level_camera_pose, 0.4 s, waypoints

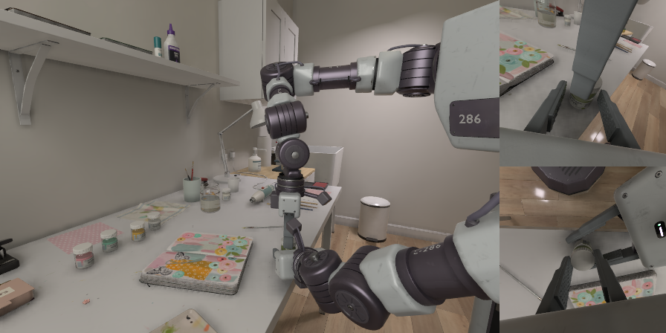R 97 295 558, 0 100 0, -19 0 -98, 37. L 97 323 562, -13 32 94, 99 0 14, 54. Camera 339, 0 18 98, 100 0 0
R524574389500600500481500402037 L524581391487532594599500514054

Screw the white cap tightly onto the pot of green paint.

R524574390500600500419500441000 L524581391487532594599500514000
